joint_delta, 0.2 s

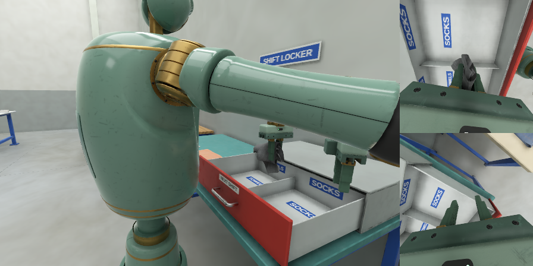R joints 67 63 -66 109 116 -114 -53, 431 -334 1037, 1 -1 -100, -72 -69 0, 40. L joints 81 -6 -83 72 112 -111 11, 440 -100 1033, -1 -5 -100, -98 19 0, 16. Torso joints 416. Base. Camera -95 -599 1265, 41 89 -21, 91 -42 1

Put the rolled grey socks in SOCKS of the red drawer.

R501499500500500499501500 L500501500501501499499494 B497487500
